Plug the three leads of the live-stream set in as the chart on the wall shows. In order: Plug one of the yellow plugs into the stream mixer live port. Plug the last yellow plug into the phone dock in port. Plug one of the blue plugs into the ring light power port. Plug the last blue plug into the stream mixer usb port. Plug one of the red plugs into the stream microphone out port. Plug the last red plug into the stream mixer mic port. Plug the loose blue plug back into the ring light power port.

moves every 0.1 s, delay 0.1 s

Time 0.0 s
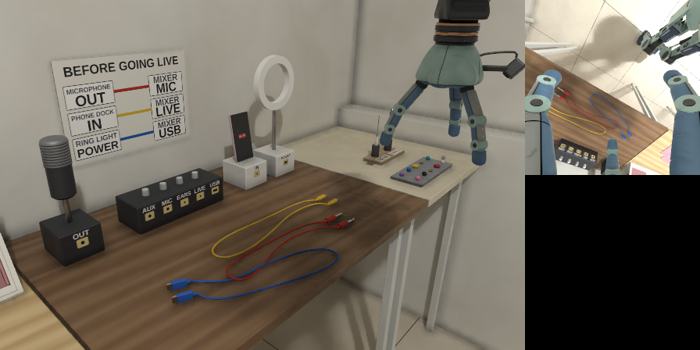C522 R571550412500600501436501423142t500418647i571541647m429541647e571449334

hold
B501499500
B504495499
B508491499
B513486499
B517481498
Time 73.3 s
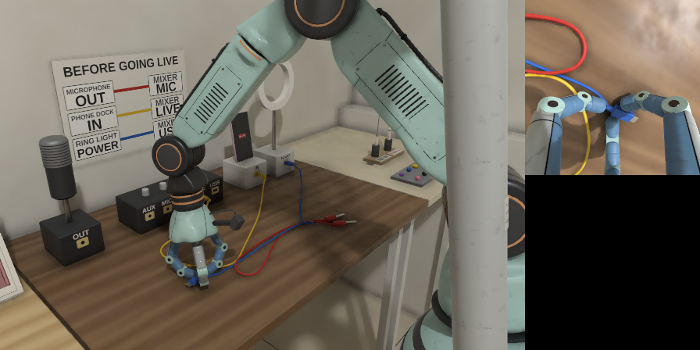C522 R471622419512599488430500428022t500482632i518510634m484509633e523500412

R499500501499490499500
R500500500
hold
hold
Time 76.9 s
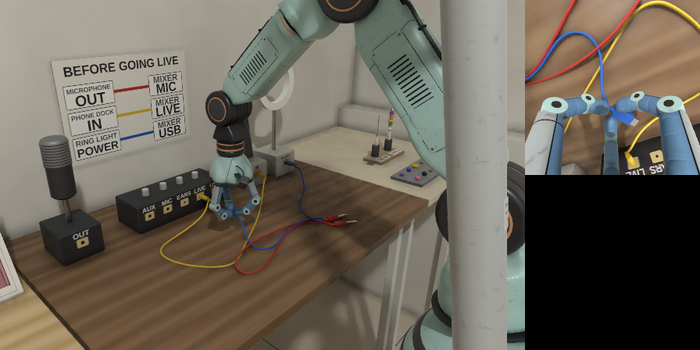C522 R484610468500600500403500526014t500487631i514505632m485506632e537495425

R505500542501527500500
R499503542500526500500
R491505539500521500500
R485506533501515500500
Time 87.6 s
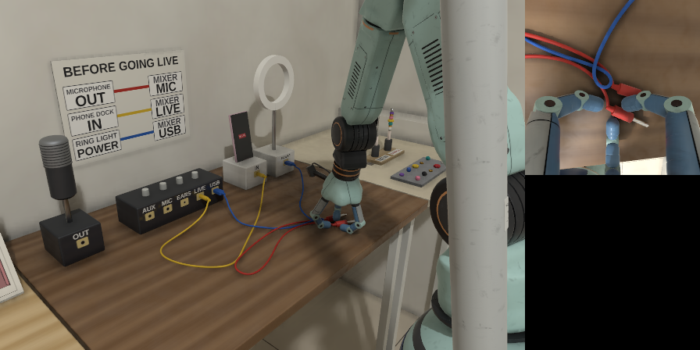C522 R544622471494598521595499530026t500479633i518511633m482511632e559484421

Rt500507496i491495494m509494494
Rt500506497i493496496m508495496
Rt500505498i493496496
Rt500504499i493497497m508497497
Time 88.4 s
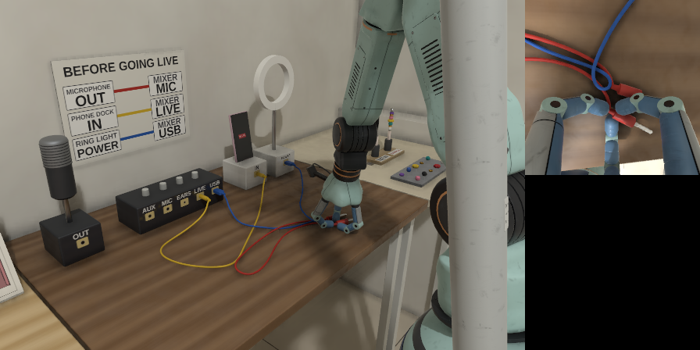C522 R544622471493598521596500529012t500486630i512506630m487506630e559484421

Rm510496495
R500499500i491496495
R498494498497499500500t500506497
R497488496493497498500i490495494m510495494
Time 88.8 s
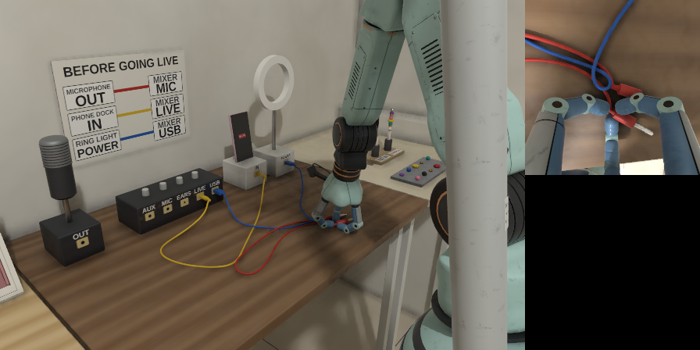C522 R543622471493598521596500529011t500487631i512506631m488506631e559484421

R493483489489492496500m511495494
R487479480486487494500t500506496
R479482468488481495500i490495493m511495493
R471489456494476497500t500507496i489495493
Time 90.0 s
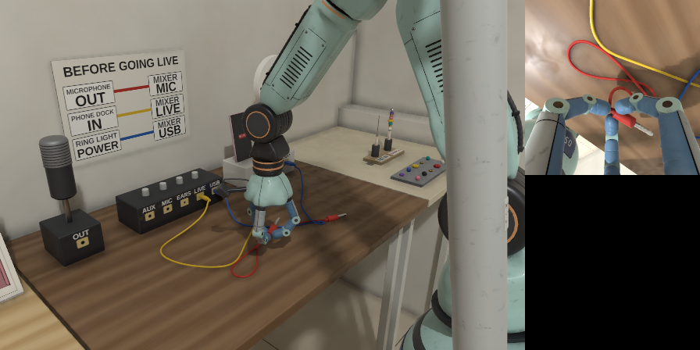C522 R497611436501600501529499596010t500488632i512506632m488506632e546485411

R441500479499472501500
R442500479499472501500
R441500479499472501500
R440500479500473501500
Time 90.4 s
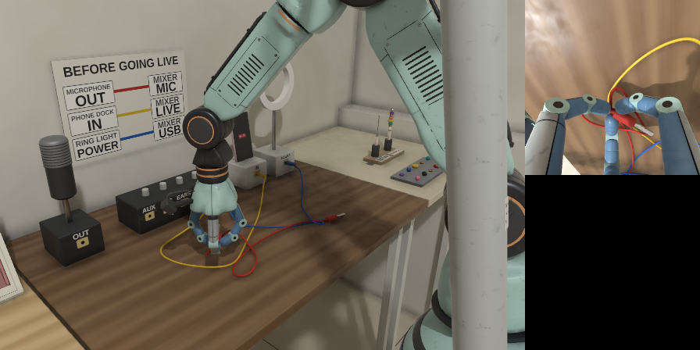C522 R471611427501600500487500599010t500488632i512506632m488506632e531493410

R441500480500473502500
R441500479499472501500
R441500483499473501500
R440502488500473501500
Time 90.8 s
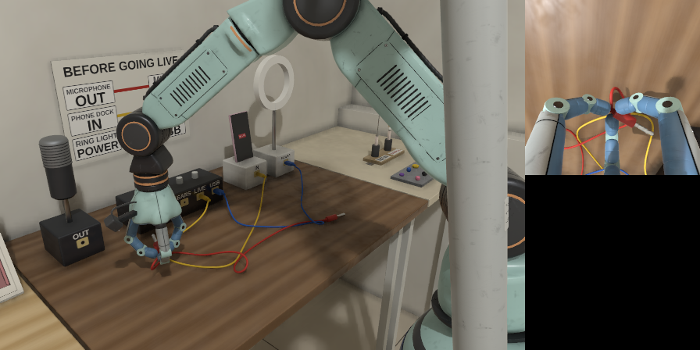C522 R445610418501600500448500585010t500488632i512506632m488506632e516505407

R446505498500476501500
R456507509499481501500
R469507515499487501500
R481506514500493501500
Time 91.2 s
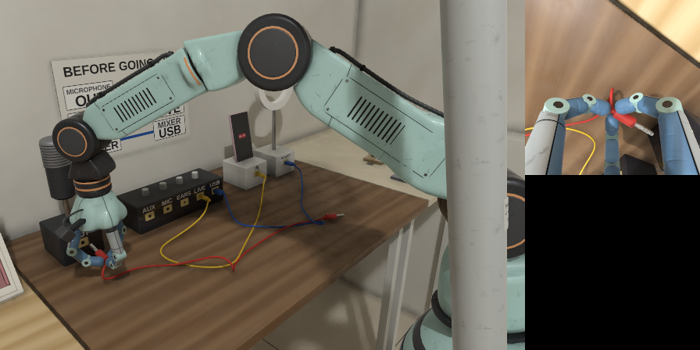C522 R424612419501600500423501564010t500488632i512506632m488506632e503522407

R489504509501496501500
hold
R499500501
R500500501500500501500
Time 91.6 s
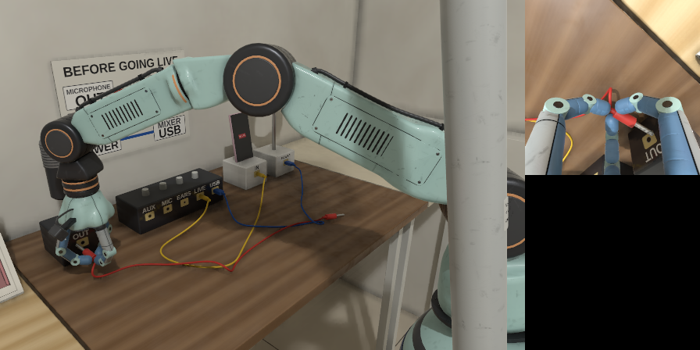C522 R420614422500600500420500560010t500488632i512506632m488506632e501526407

hold
hold
hold
R500500501500501500500
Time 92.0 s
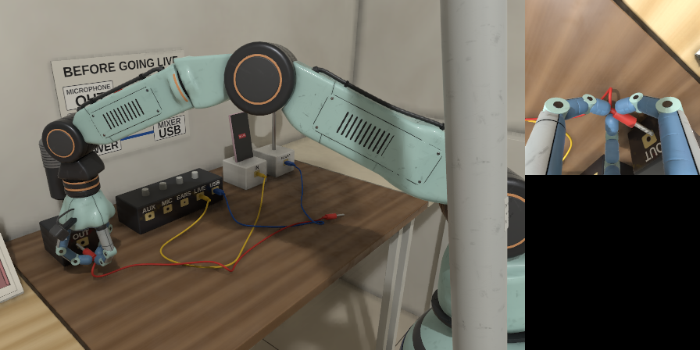C522 R420614422499600500420499560010t500488632i512506632m488506632e501525407

R501501503499503499500
R501502504498504498500
R501503505498505498500
R501503505499505498500
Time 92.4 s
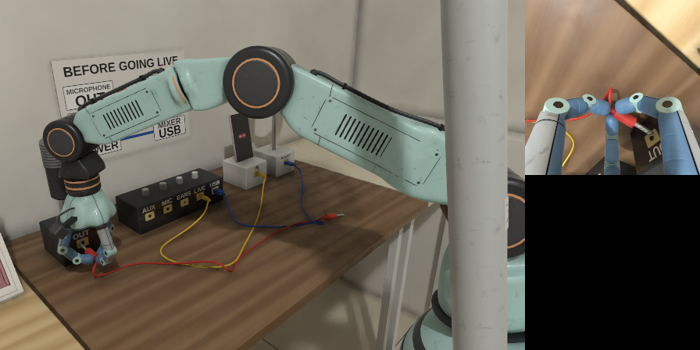C522 R420614423502600498423503564010t500488632i512506632m488506632e500528409

R502503505499504498500
R500503504499503499500
R498501504
R497500504
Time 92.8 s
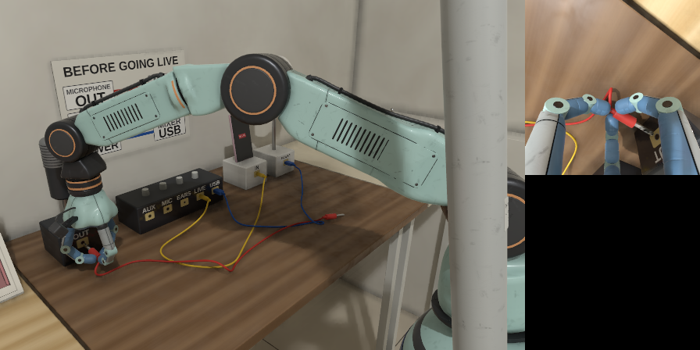C522 R420615425503600497426505567010t500488632i512506632m488506632e499530410

R496500504
R495500504
R496499504
R496497504
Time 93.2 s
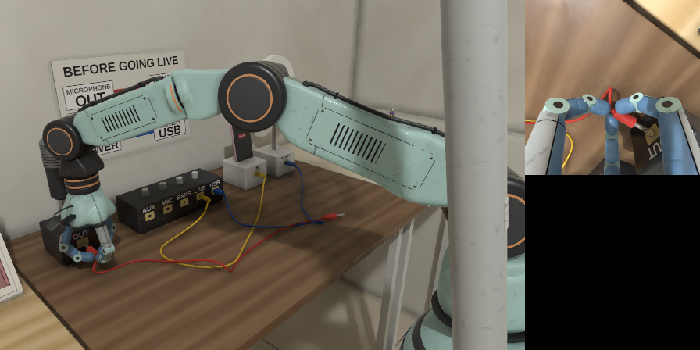C522 R418615427503600497426505567010t500488631i512506632m488506632e498533410

R496497503
R497497503
R497497503
R496498504501500501500
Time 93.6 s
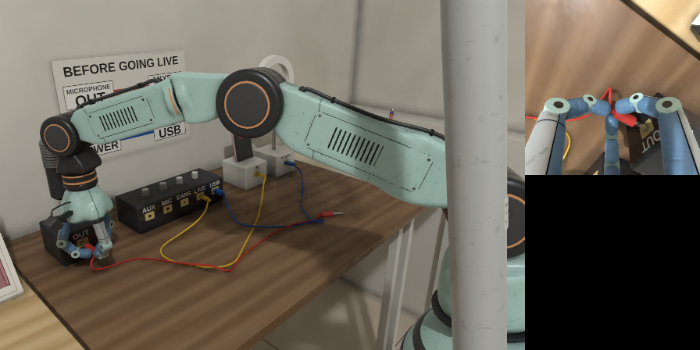C522 R417614428503600497426505567010t500489631i512506632m488506632e498535411

R495499504503500503500
R495499504503500503500
R495499504503500503500
R495499505503500504500
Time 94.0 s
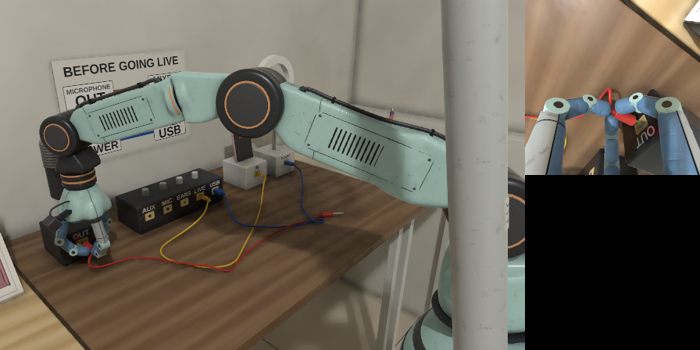C522 R415614429500600500426500567009t500488631i512505632m487505632e498535410

R495498506503500504500
R494499506503501503500
R493499506503501503500
R494499506502500503500
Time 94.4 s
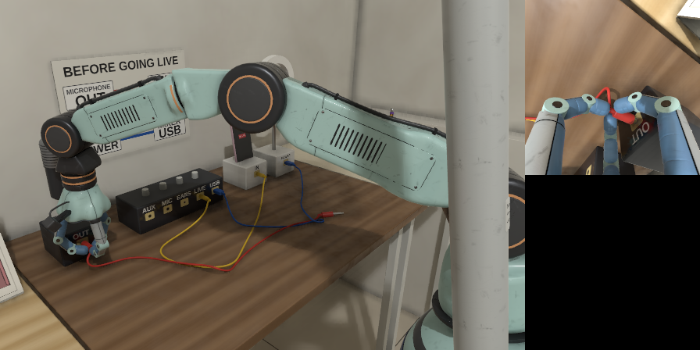C522 R413614431496600504427494568010t500487631i512504632m487504632e498533410

R495499506
R494499506501500501500
R495499506
hold
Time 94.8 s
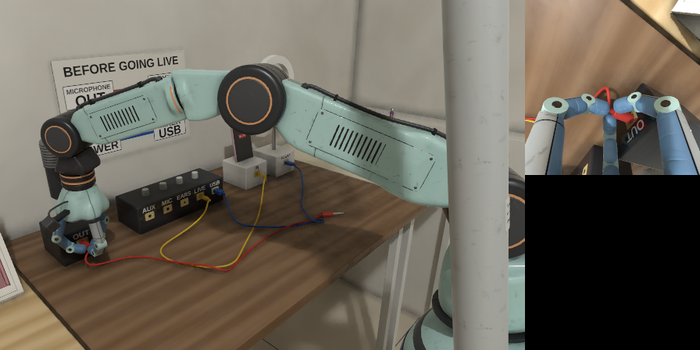C522 R412614432495600505427493567010t500487631i512503632m487503632e498534410

hold
R500500501
R503500497m511497493
R503500497t500504498i493499495m508499495
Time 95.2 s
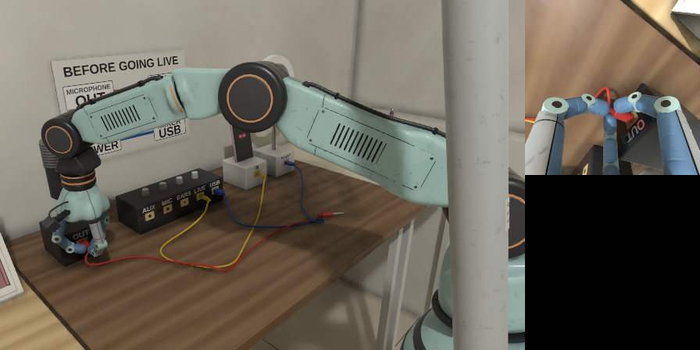C522 R413614432494600505427492567010t500488631i512504632m487504632e498533410

R502500498t500496501i501503498m500503498
Rt500490503i506505500m495506500
Rt500489502i507506501m493507501
Ri507506502m493506502
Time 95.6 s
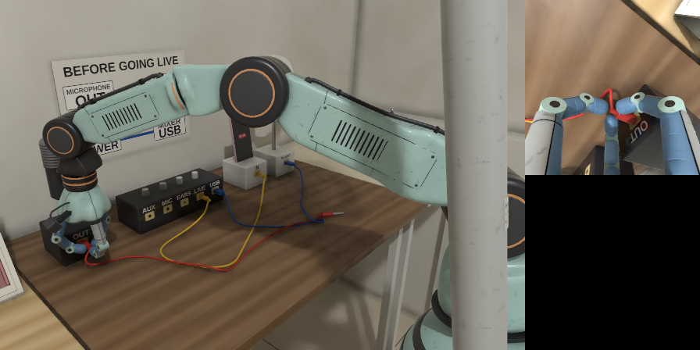C522 R413614431494600505427492567021t500481632i516509632m484509632e499531410

Rt500498500i503502501m497502501
hold
hold
R501499499i499500500
R502496499
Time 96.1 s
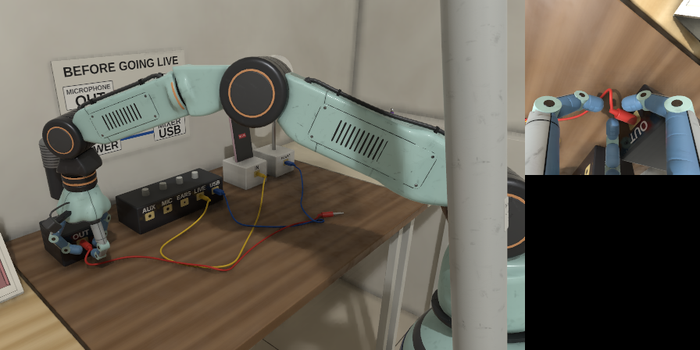C522 R413614431494600505427492567027t500479632i519511633m481511633e499531410

R503489497
R506482494499501499500m501499500
R512479489498505498500
R519479484497509497500
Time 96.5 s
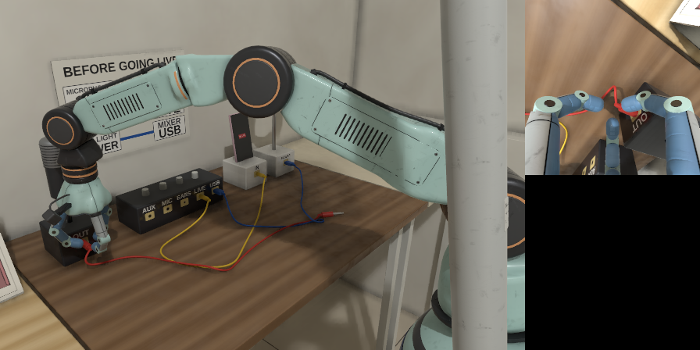C522 R417607428495600504429494570026t500479632i518511633m482511633e502524409

R529482481497515497500
R538487483497520497500
R546494498497523498500
R552501514498523499500
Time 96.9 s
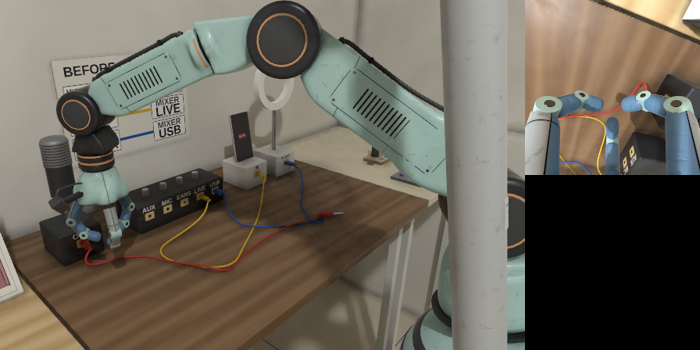C522 R433601422499600501451499587026t500479632i518511633m482510633e513508408

R554504523499522499500
R554504525500522499500
R554505525500522499500
R552505525500522499500
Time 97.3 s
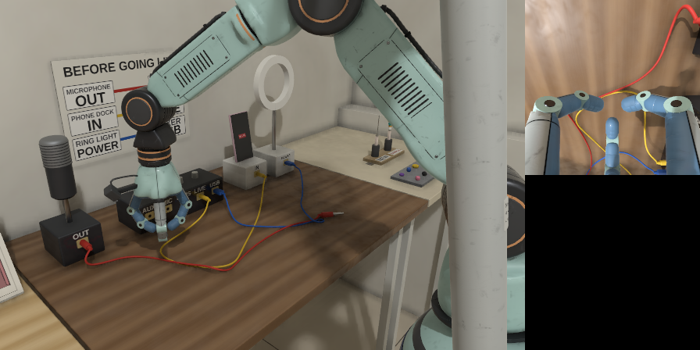C522 R456604433499600500482500598026t500479632i518511633m482510633e527496412

R553505526500522499500
R552505525500521499500
R553505525500522499500
R554505525500522499500
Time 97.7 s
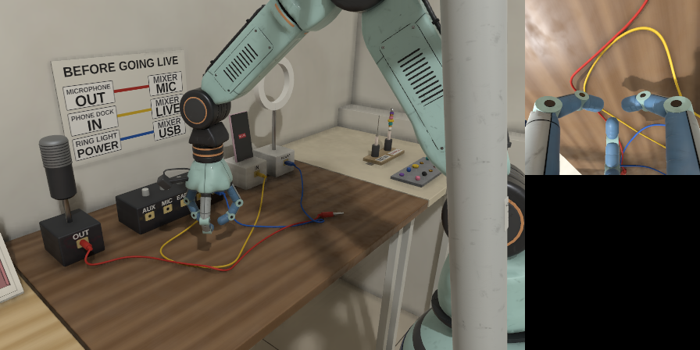C522 R480606444499600500516501599026t500479632i518511633m482510633e540489414

R553505525500521499500
R552505525501521499500
R552505525501522499500
R552505525500521499500
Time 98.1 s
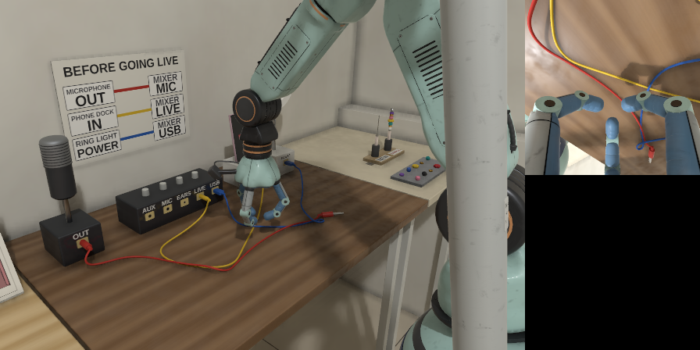C522 R503608456499600500548500588026t500479632i518511633m482510633e550485416

R552505525500521499500
R553505525500522499500
R554505525501522499500
R550505524501520499500
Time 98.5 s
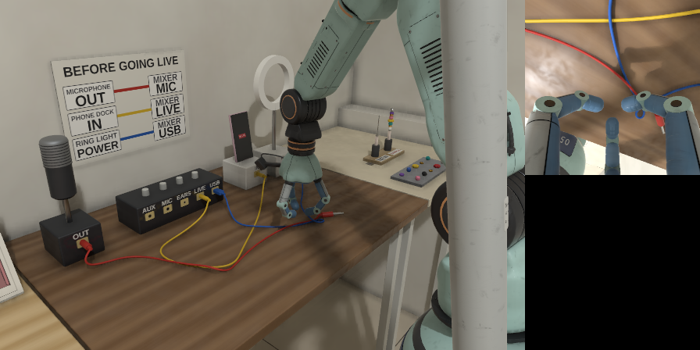C522 R524610466499600499571501570026t500479632i518511633m482510633e555484417

R544505521500518499500
R536504518500515499500
R526503513501511499500
R518502509501507499500
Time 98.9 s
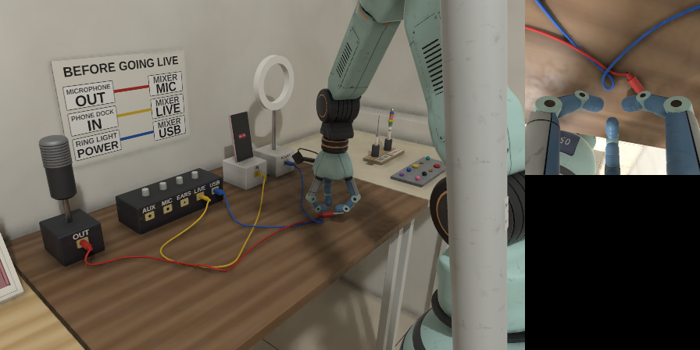C522 R543612475499600500588501548026t500479632i518511633m482510633e560484422

R509501504500503499500
hold
R500500501
hold
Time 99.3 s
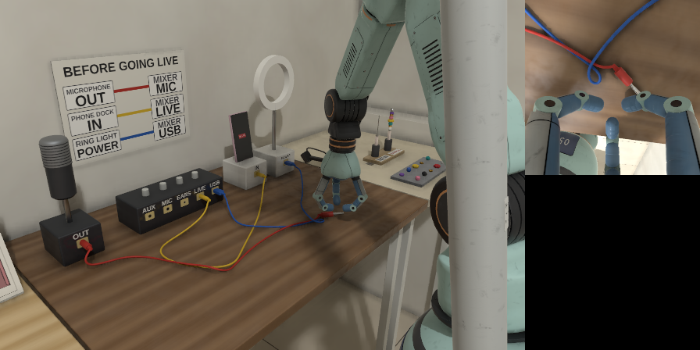C522 R545613476500600500589500546026t500479632i518511633m482510633e560484423

R500500500
hold
R499501501500502500500t500499500i501500500m499501500
R497502503500504500500
R494503505500506500500
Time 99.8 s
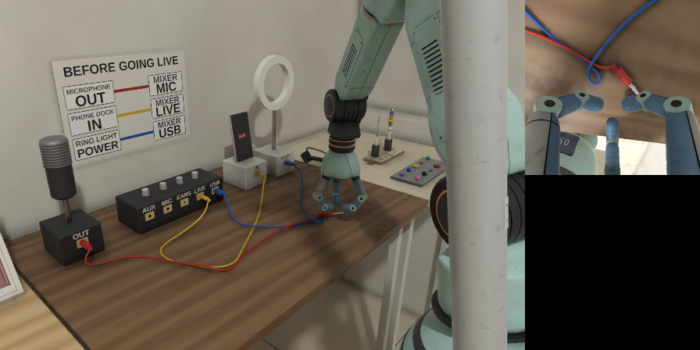C522 R545613476500600500590500544027t500478633i519511633m482511633e560485423

R491504508500509500500
R488506510500511500500
R487508510500513500500
R488510510500512500500
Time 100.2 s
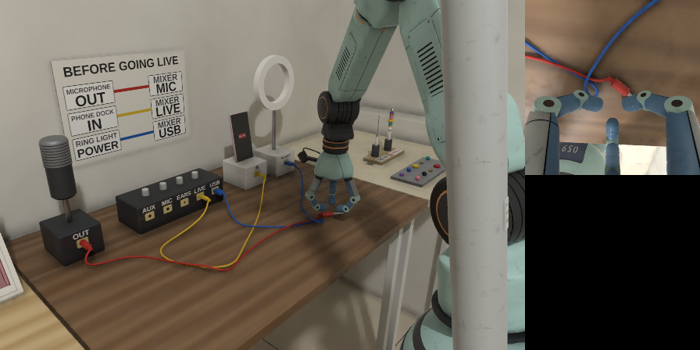C522 R540615480500600500595500530028t500478633i519511633m481511633e557487428

R490512508501510500500
R494513505501506500500
R497511502
R500508501
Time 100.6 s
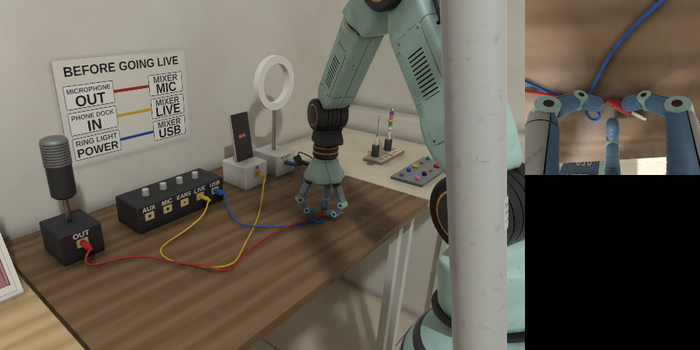C522 R537620483500600500598500518028t500478633i519511633m481511633e554491432

R500505500500500500500
R500504500
R500504500
hold
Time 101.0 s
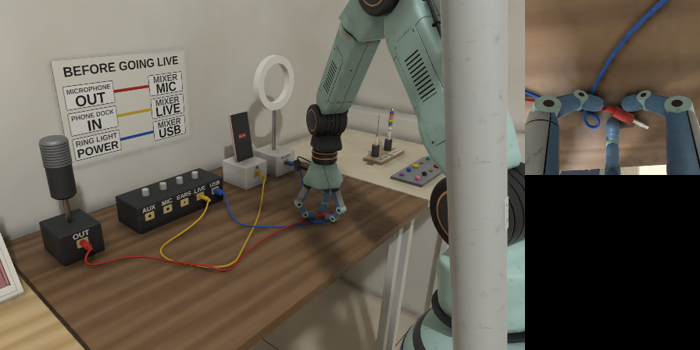C522 R537623483500600500598500518028t500478632i519511633m481511633e554492434

hold
Rt500501500i499500500
R500502500t500503499i496498498m504498498
Rt500506497i492496495m508495495
Rt500508496i490494494m511494494
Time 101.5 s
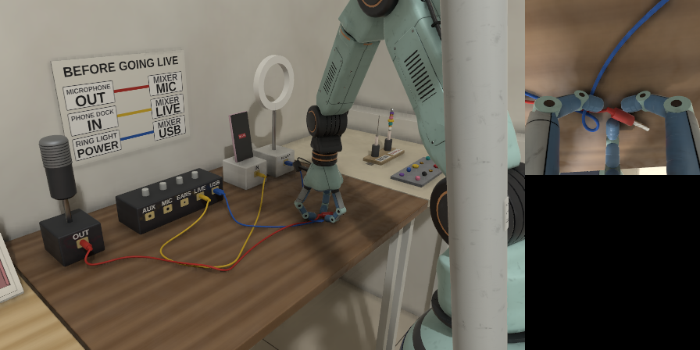C522 R537623483500600500598500518021t500480631i516509631m484509631e554492434

Rt500507497i492495495m509495495
Rt500505498i494496497
Rt500505498i493497497m506497497
Rt500505498m506497497
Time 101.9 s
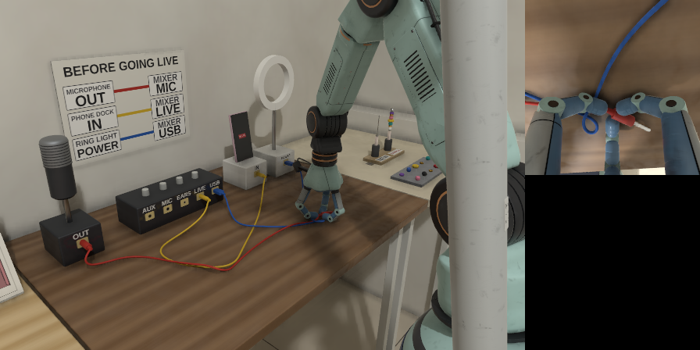C522 R537623483500600500598500518013t500484630i513506629m488507629e554492434

Rt500506498i492497497m507496497
hold
Rt500506498i492496496m508496496
Rt500506497i491496495
R501498500
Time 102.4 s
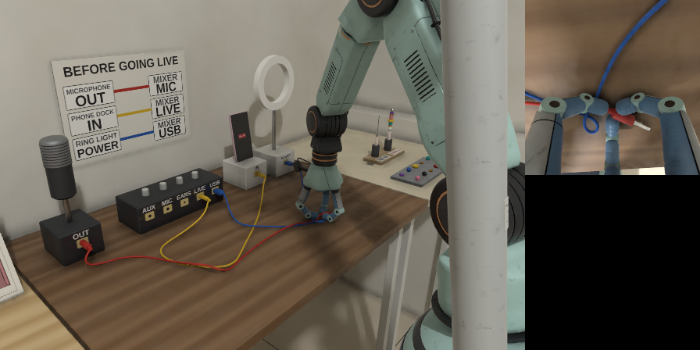C522 R537623483500600500598500518012t500485631i513507630m488506630e554492434

R500495500t500507497
R494488498500497500500i491495495m509495495
R487481495500492500500
R480479491500485500500i490495494
